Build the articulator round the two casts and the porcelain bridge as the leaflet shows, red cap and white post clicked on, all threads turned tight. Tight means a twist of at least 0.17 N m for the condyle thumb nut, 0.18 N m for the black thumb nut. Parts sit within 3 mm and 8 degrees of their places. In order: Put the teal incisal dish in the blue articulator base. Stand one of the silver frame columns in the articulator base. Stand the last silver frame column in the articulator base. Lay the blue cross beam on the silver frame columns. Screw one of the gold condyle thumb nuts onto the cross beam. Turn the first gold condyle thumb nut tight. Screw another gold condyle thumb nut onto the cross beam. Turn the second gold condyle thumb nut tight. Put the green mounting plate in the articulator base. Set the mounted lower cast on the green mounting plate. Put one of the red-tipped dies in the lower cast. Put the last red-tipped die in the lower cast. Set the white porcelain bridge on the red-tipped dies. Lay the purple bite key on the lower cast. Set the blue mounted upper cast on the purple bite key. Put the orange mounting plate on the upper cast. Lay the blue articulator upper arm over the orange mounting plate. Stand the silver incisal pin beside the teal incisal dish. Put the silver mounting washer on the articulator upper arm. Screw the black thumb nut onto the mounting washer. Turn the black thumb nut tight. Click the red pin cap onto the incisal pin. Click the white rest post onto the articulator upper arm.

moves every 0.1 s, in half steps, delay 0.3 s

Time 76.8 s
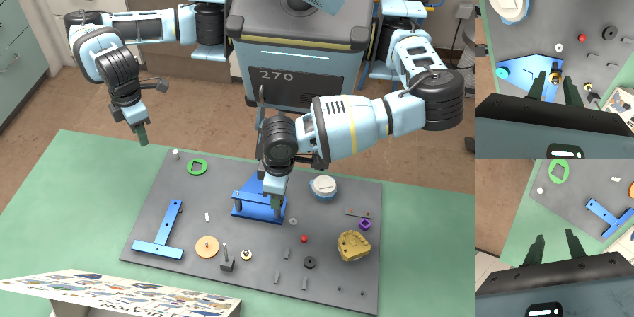C550 R431691427499600499552499415042e392656491 L514711392500600500486500401035e590642401

L500500500500382500500e494474511
L500500500500382500500
L500498500498382499500
L500498500498382499500
L500500500500380500500e486468516
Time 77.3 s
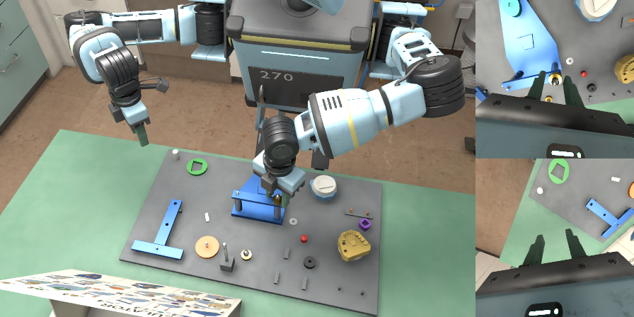C550 R431691427499600499552499415042e392657491 L514711392500600500583500444035e588636403

L500502500500380500500
L500500500500380500500
L500500500500380500500
L501498498500386500500
L500498500500414500500
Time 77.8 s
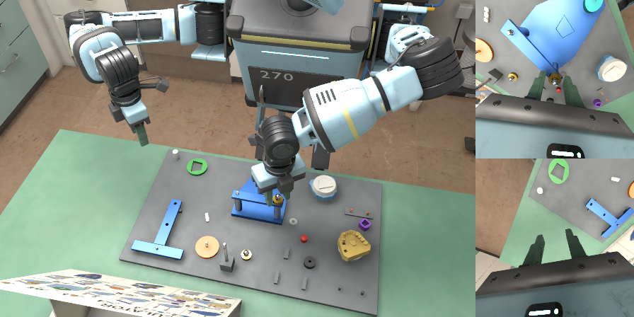C550 R431691427499600499552499415042e392656491 L514711392500600500587500549035e585628407

L500500500500442500465
L500500500500472500500
hold
hold
hold
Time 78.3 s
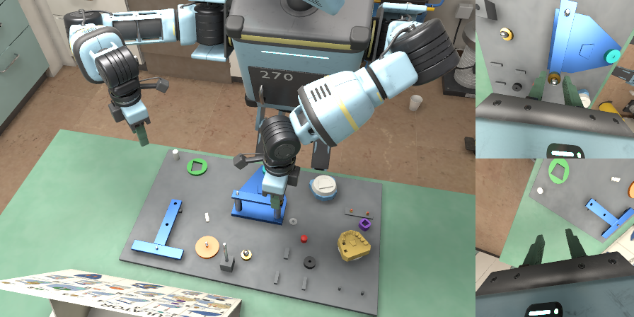C550 R431691427499600499552499415042e392656491 L514711392500600500526500597026e581622411

hold
L500500500500550500500e506508494
L500500500500600500500
L500502500500618500500
L500502500500618500500
L500502500500620500500
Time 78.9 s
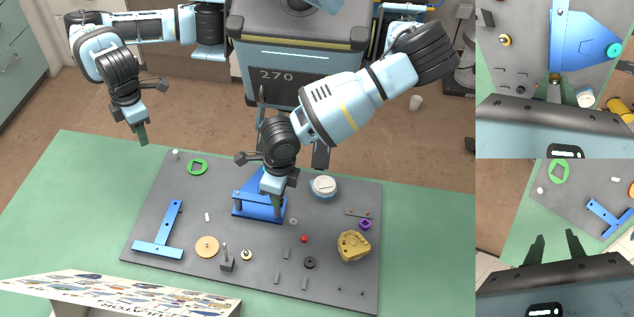C550 R431691427499600499552499415042e392656491 L514711392500600500548500588022e582623410

L498502499500620500500
L498502499502618501500e511526487
L498502499502620501500
L498502499500618500500
L498502499500620500500
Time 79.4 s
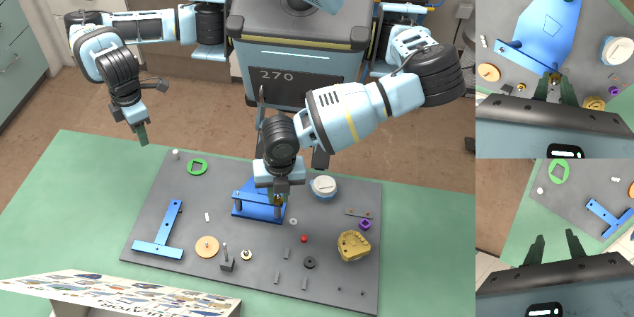C550 R431691427499600499552499415042e392656491 L515711392500600500600500496022e586631405

L496502499500620500500
L496502501500620500500e505522491
L496502501502620501500
L496502501502622501500
L496502501502620501500e504522493
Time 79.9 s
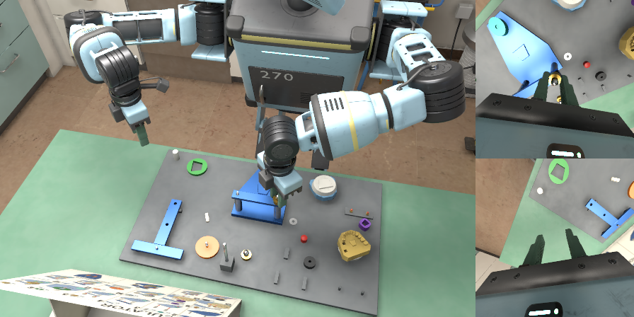C550 R431691427499600499552499415042e392656491 L515711392501600500541499409022e589638402

L495502503502618501500
L497502503502618501500
L497502503502620501500e501514496
L497502503502620501500
L497502503502620501500
